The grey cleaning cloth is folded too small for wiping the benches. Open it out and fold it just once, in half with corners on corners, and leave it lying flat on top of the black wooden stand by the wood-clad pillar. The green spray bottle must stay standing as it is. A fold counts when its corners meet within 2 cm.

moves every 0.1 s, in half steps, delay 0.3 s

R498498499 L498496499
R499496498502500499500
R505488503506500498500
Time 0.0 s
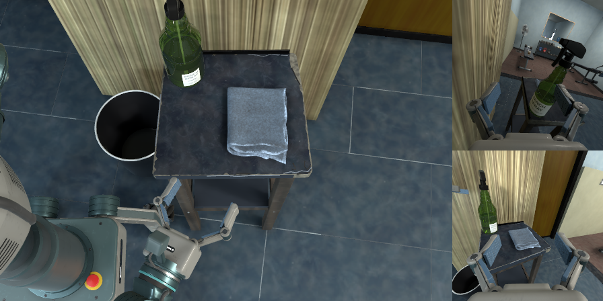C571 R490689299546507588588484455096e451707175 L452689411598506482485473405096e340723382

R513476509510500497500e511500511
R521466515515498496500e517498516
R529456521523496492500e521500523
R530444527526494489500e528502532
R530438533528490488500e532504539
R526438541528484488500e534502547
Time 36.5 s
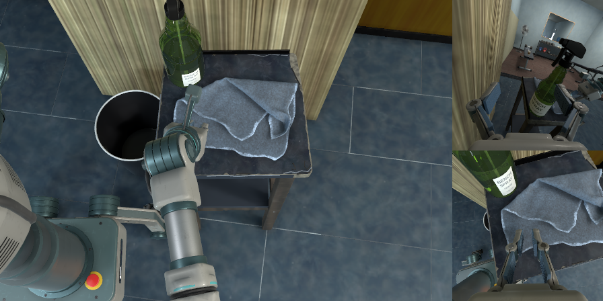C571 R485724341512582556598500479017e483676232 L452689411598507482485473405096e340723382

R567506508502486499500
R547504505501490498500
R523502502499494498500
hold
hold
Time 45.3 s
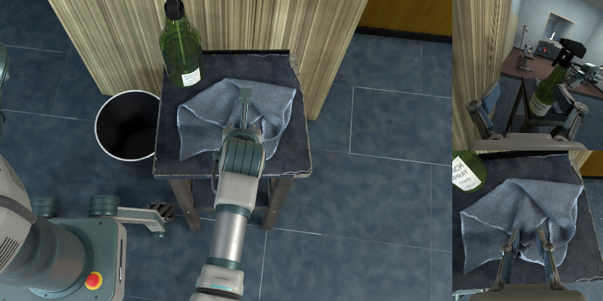C571 R506731342503582557600500495036e482682234 L452689411598507482485473405096e340723382

hold
hold
R498498499
R498496499
R498490499
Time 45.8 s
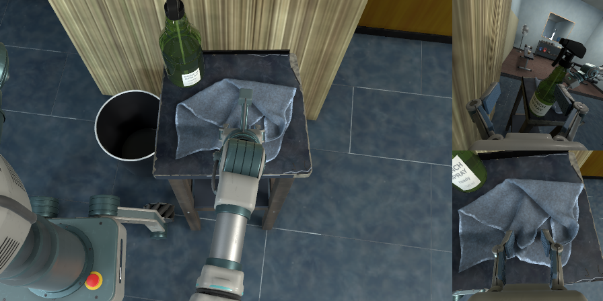C571 R506732342503582557600500495051e482683234 L452689411598507482485473405096e340723382

R497482497500500500490
R498468492e503478497
R499460488500500500483
R498460486
R497470488
R498480492
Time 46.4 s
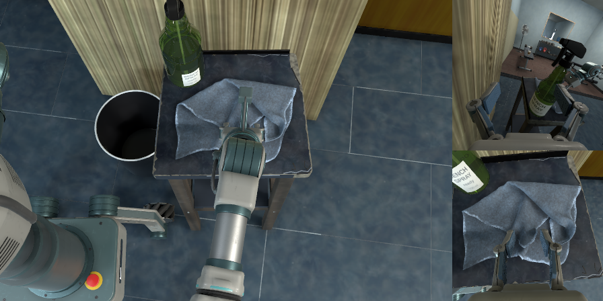C571 R506729342503582557600500495042e482680234 L452689411598507482485473405096e340723382

hold
hold
hold
hold
R505502495500500500493
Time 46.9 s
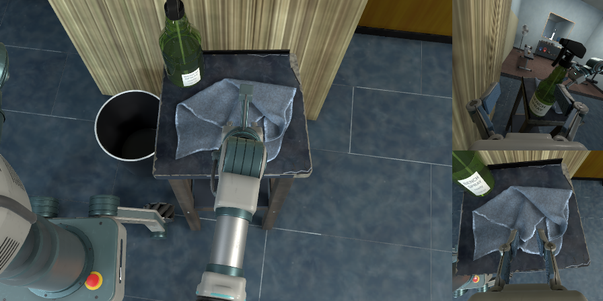C571 R506722340503582557600500495034e483677231 L452689411598507482485473405096e340723382

R509506489500500500479
R518512483
R521516480500500500480
R521518478
R519520480
R513522486
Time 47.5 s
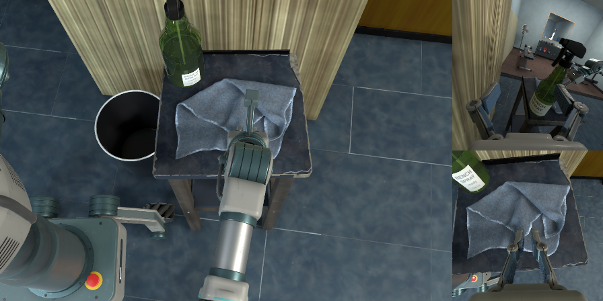C571 R509725337503582557600500495010e483678230 L452689411598507482485473405096e340723382

R505520495
R504514499
R506508500
R515502502
R524500504
